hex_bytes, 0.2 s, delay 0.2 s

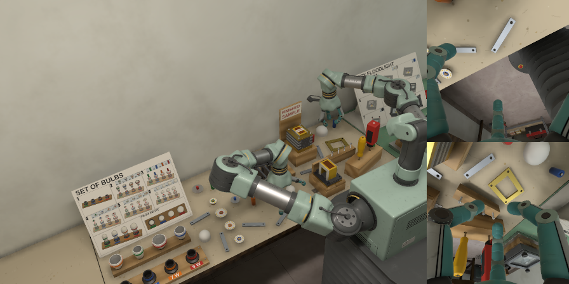R 413 1160 1499, 12 99 7, 83 -14 54, 36, tips 0 -30 147, 21 12 147, -21 12 147. L 124 1195 1079, 0 100 0, 90 0 44, 142, tips 0 112 126, 61 -35 147, -62 -36 147. Base. Camera 1344, -7 63 77, 99 12 0

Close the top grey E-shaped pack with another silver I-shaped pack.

8027A49C37EF8027F6DCB80083980882080E8167E98148167FB8017FE800800800000800800800800800800800800800800800800
